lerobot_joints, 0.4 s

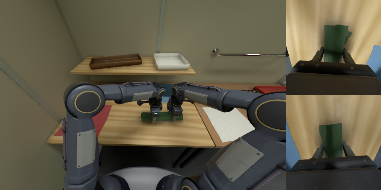R joints -7 19 4 103 -23 64 -71, 432 -192 24, 0 0 -100, -100 -5 0, 59. L joints -33 43 11 84 -24 70 -33, 426 -68 23, 0 0 -100, 100 5 0, 60. Torso joints 309. Base. Head 0 42. Camera 56 -1 549, 74 0 -67, 0 -100 0
{"right_j1.pos": -7.3, "right_j2.pos": 19.2, "right_j3.pos": 3.7, "right_j4.pos": 102.8, "right_j5.pos": -23.5, "right_j6.pos": 63.9, "right_j7.pos": -70.7, "right_grip.pos": 54, "left_j1.pos": -33.4, "left_j2.pos": 42.8, "left_j3.pos": 11.0, "left_j4.pos": 84.0, "left_j5.pos": -23.7, "left_j6.pos": 69.7, "left_j7.pos": -33.4, "left_grip.pos": 54, "t1.pos": 308.9, "forward.pos": 0.0, "left.pos": 0.0, "turn_left.pos": 0.0, "pan.pos": -0.1, "tilt.pos": 42.1}

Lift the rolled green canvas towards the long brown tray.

{"right_j1.pos": -12.7, "right_j2.pos": 22.3, "right_j3.pos": 3.0, "right_j4.pos": 100.8, "right_j5.pos": -22.9, "right_j6.pos": 64.3, "right_j7.pos": -67.8, "right_grip.pos": 52, "left_j1.pos": -30.1, "left_j2.pos": 38.9, "left_j3.pos": 10.2, "left_j4.pos": 88.1, "left_j5.pos": -23.6, "left_j6.pos": 68.6, "left_j7.pos": -35.0, "left_grip.pos": 52, "t1.pos": 308.5, "forward.pos": 0.0, "left.pos": 0.0, "turn_left.pos": 0.0, "pan.pos": -0.1, "tilt.pos": 42.2}
